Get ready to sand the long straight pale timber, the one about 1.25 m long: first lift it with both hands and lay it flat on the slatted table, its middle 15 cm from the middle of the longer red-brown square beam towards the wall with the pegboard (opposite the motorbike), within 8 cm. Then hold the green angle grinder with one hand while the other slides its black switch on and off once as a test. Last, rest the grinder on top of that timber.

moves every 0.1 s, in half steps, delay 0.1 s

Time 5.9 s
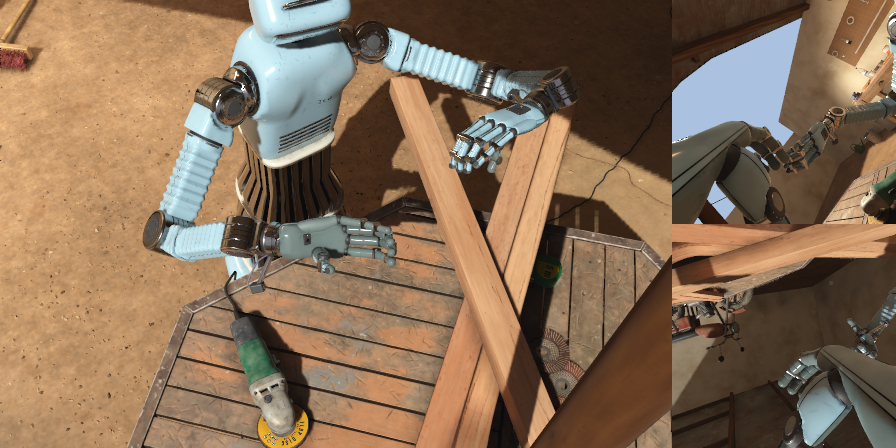C557 R517761398541446426591520535102t516529626i525648627m506649627r489649622l472652606e415821450 L575770460472578444575554537102t516470626i525352627m506352627r489351622l472348606e600801549

R556518503537492503500 L506540524506520479500
R557520502537494505500 L506538524508520479500
R557522502537496505500 L509536522508520479500e503480497
R555522501538496507500 L509534522507518481500e507474505
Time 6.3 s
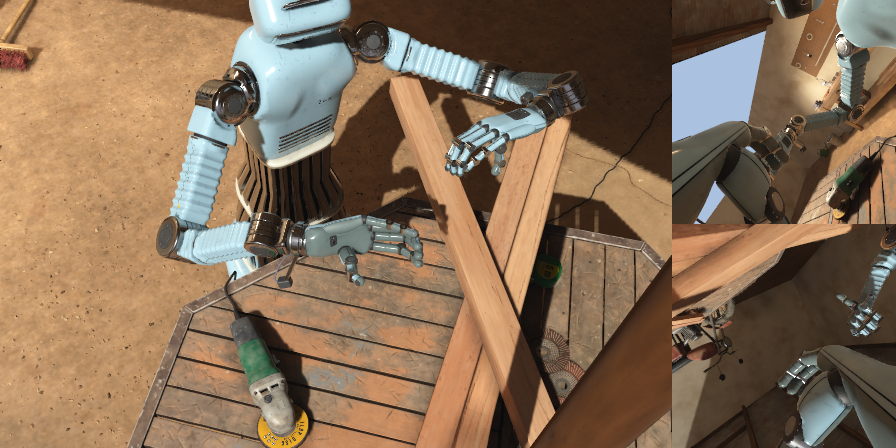C557 R530767398545469416589510544102t516529626i525648627m506649627r489649622l472652606e424819446 L577779465476584451588540526102t516470626i525352627m506352627r489351622l472348606e600799547

R556522499538494507500 L509532522506518483500
R556522499535496509500 L508528518505516485500
R556522497535498509500 L506520513505512487500
R555520496537498509500 L503512510503508491500
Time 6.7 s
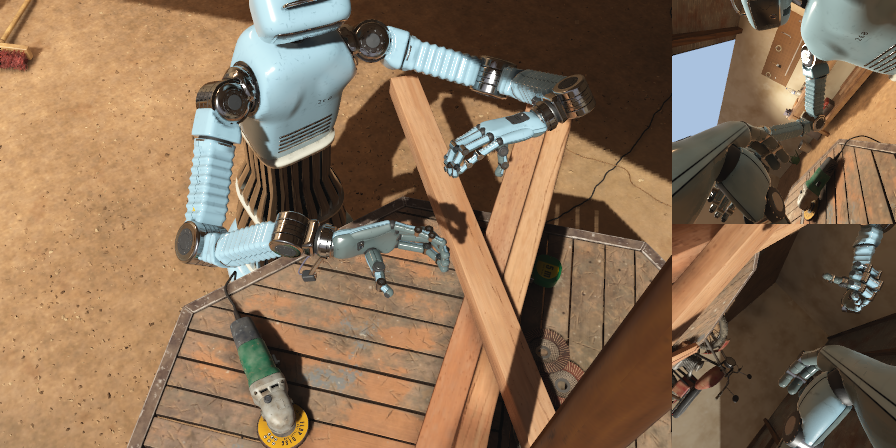C557 R543773398548496413588502548102t516529626i525648627m506649627r489649622l472652606e435817442 L580786470481588457595527515102t516470626i525352627m506352627r489351622l472348606e601795547

R554518498537498509500 L502506505502504494500
R554518498537498509500
R556518499537500509500 L499500502
R553516500535500509500
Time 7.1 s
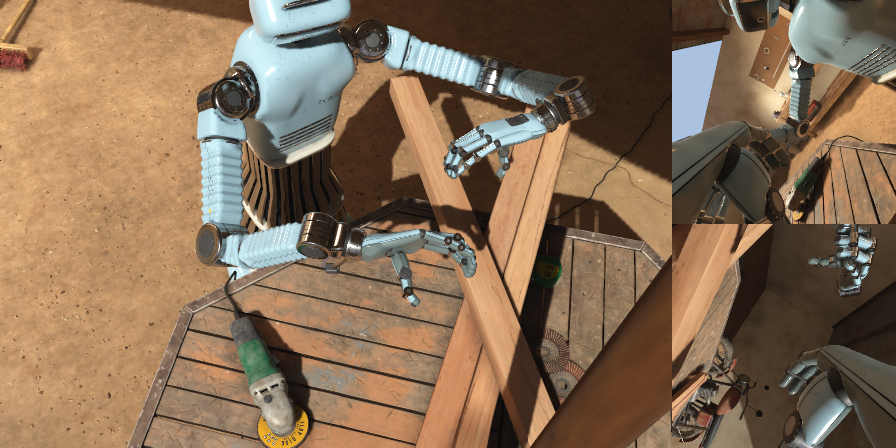C557 R555779397549524416587494549102t516529626i525648627m506649627r489649622l472652606e448812439 L581788471484590459597522512102t516470626i525352627m506352627r489351622l472348606e601794546

R552514502535500509500
R552512504535502509500
R553512507537502509500
R552510508537502509500
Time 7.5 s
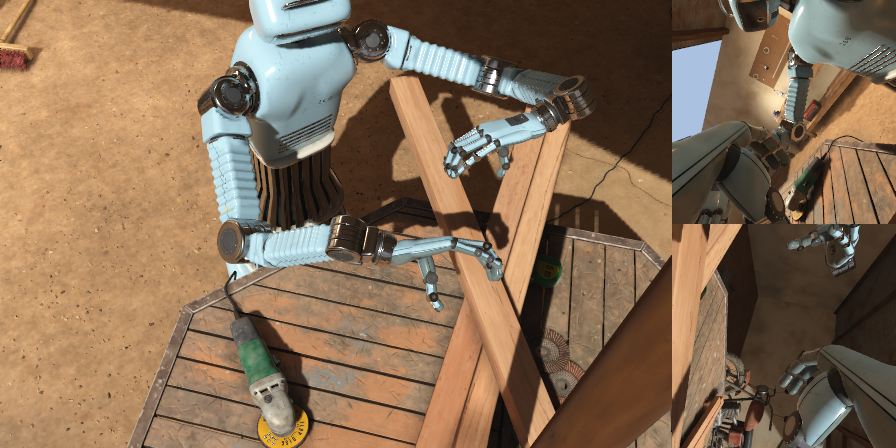C557 R567784398545549426588487545102t516529626i525648627m506649627r489649622l472652606e460806438 L581788471484590459597522512102t516470626i525352627m506352627r489351622l472348606e601794546

R552508510535502509500
R552506515535504509500
R551504519535504509500
R549502522535502509500
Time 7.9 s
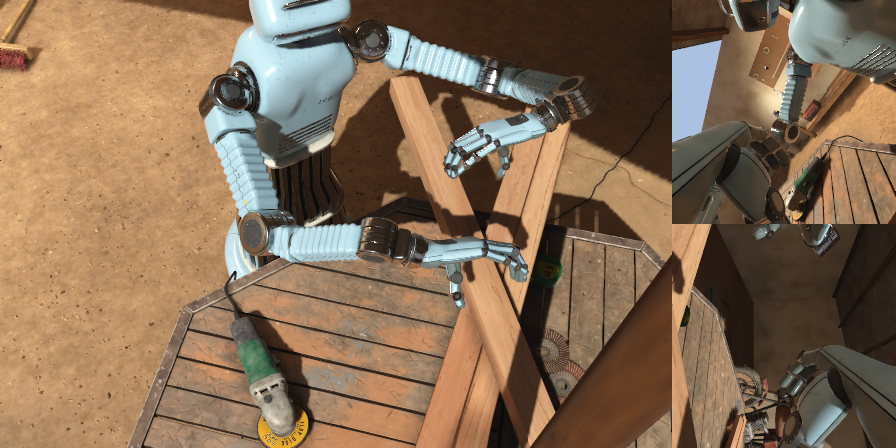C557 R579787400539571442590482539102t516529626i525648627m506649627r489649622l472652606e473798439 L581788471484590459597522512102t516470626i525352627m506352627r489351622l472348606e601794546

R547502523533502508500
R542500524531504507500
R535498521526504505500
R524498515516502502500
